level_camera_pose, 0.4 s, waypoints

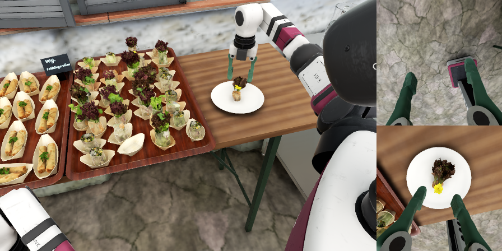R 174 528 802, 0 100 -1, 95 -1 -30, 54. L -350 630 198, 0 100 0, 50 0 86, 100. Camera 636, -1 69 72, 100 2 0
R543632451500600499595499470054 L412657299500600500550500586100

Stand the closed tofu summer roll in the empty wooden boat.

R543652451500600500595500469054
